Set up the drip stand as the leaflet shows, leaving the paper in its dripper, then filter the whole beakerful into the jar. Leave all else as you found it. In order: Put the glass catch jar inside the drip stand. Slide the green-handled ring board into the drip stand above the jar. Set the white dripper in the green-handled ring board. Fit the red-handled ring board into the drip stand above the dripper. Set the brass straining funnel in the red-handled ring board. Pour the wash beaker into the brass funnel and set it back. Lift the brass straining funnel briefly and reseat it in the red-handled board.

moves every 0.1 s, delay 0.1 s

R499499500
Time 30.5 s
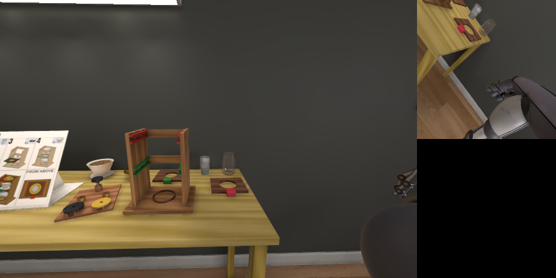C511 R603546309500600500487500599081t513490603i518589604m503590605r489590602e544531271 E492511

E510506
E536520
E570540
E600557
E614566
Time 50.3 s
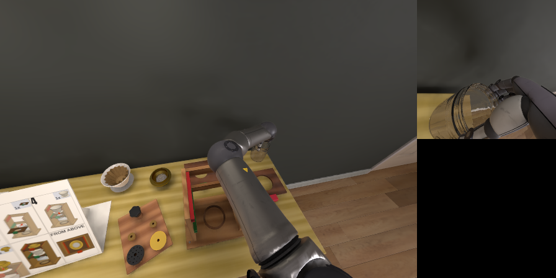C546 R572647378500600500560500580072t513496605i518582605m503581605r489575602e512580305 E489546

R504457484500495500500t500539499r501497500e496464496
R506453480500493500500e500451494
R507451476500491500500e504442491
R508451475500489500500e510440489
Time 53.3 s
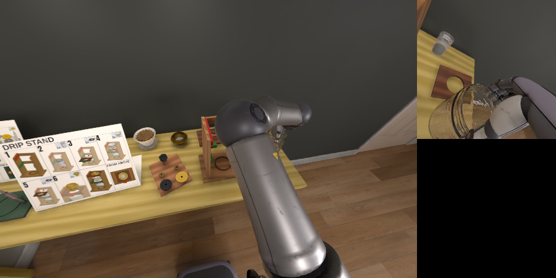C546 R578616365500600501540499591073t512495605i518581605m504580606r490575602e516547299 E489546

B460517500
B468513500
B477510500
B487506500
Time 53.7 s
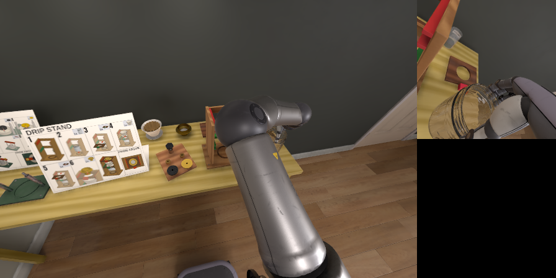C546 R578616365500600501540499591073t512495605i518581605m504580606r490575602e516547299 E489546

Rt502537500m500484499
hold
hold
hold
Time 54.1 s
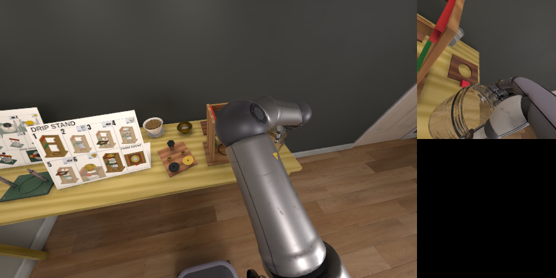C546 R578616365500600501540499591073t513495605i518581605m503580606r490575602e516547299 E489546

hold
hold
hold
hold
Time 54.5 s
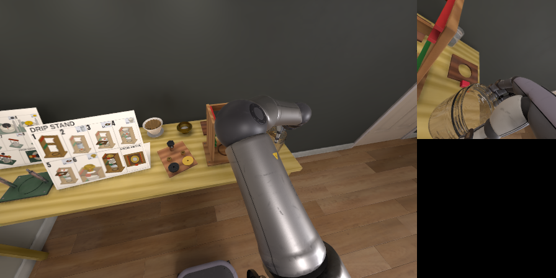C546 R578616365500600501540499591073t513495605i518581605m503580606r490575602e516547299 E489546

R497500498500499500500
R493501496500497500500t501536500i498476500m501484499e502493497
R486504493500493500500e504486493
R480507491500490500500e507480490
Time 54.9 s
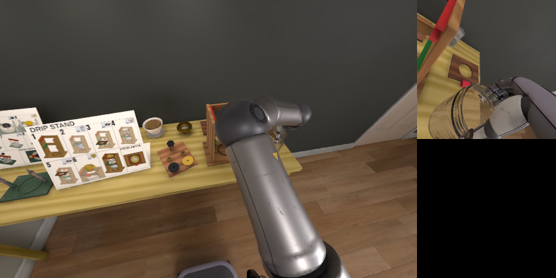C546 R577616365500600500540500592073t513495605i518581605m503580606r490575602e516547298 E489546

R473511488500485500500e510476488
R466515486500482500500e512475487
R461517485500479500500e511478488
R458519486500477500500e512482490
